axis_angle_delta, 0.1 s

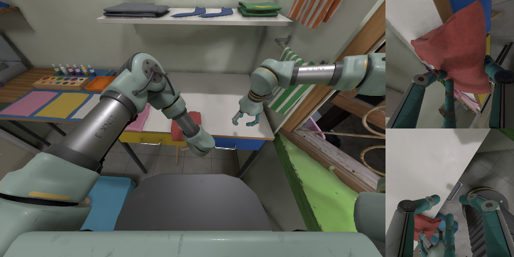R 514 -231 875, 14 0 -99, -99 8 -14, 44, tips 0 -30 146, 26 15 146, -26 15 147. L 543 30 782, 77 27 -57, -58 -5 -81, 52, tips 0 74 148, 12 -7 147, -12 -7 147. Base. Head 0 50. Camera 103 -2 1310, 64 0 -77, 0 -100 0

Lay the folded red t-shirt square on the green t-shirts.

right rotation: -0.91 -0.41 0.07 0.1; gripper: 4.4; thumb: 0.0 0.0 0.0; index: 0.0 0.0 0.0; middle: 0.0 0.0 0.0
left position: 0.0 0.0 0.0; gripper: 4.7; thumb: 0.0 -0.9 0.0; index: 0.0 0.0 0.0; middle: 0.0 0.0 0.0
base: 0.0 0.0 0.0
head: -0.1 0.0
